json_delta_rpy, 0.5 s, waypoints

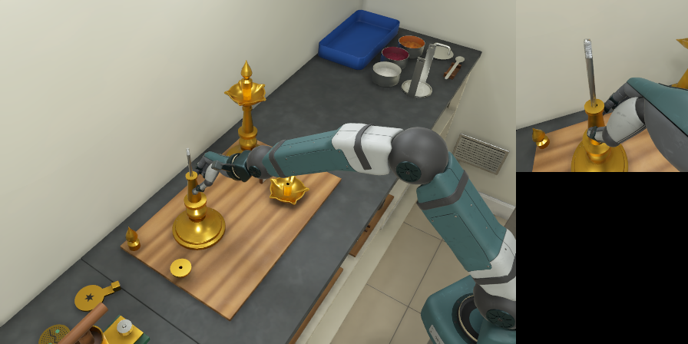R 466 -609 190, 66 -13 -74, -19 -98 0, 13, tips 15 26 124, 15 64 126, 7 45 63. Base. Camera 685 193 1045, -32 -63 -71, -89 45 0

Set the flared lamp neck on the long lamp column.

{"arm": {"position": {"x": -35.9, "y": 37.8, "z": -3.3}, "rotation": {"roll": 0.1, "pitch": 0.1, "yaw": -0.9}, "grip": 0.51, "thumb": {"thumb_x": -0.1, "thumb_y": -24.5, "thumb_z": 0.0}, "index": {"index_x": -0.1, "index_y": 27.0, "index_z": 0.0}, "middle": {"middle_x": 0.0, "middle_y": -2.3, "middle_z": 7.7}}}
